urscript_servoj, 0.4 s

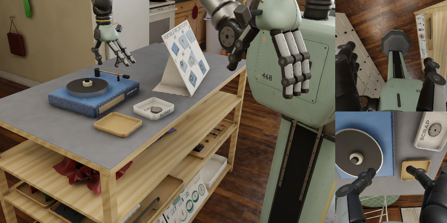R joints -1 129 -18 93 -70 40 -25, 369 -619 196, -2 4 -100, -48 88 5, 59, tips 0 -40 145, 23 101 131, 0 37 146, -23 102 129. L joints 160 24 -117 109 -77 61 -103, 395 115 379, 0 0 -100, 0 -100 0, 126, tips 0 76 145, 23 -74 147, 0 -74 147, -23 -74 147. Torso joints 693. Camera 860 457 573, -53 -72 -45, -82 58 3
servoj([-0.0163, 2.2430, -0.3168, 1.6292, -1.2140, 0.6960, -0.4342]) # right
rq_move(135) # right
set_thumb([0.000, -0.040, 0.145]) # right
set_index([0.023, 0.101, 0.131]) # right
set_middle([0.000, 0.037, 0.146]) # right
set_ring([-0.023, 0.102, 0.129]) # right
servoj([2.8001, 0.4154, -2.0405, 1.9060, -1.3483, 1.0667, -1.8057]) # left
rq_move(0) # left
set_thumb([0.000, 0.076, 0.145]) # left
set_index([0.023, -0.074, 0.147]) # left
set_middle([0.000, -0.074, 0.147]) # left
set_ring([-0.023, -0.074, 0.147]) # left
set_torso([0.693])

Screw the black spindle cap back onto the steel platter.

halt
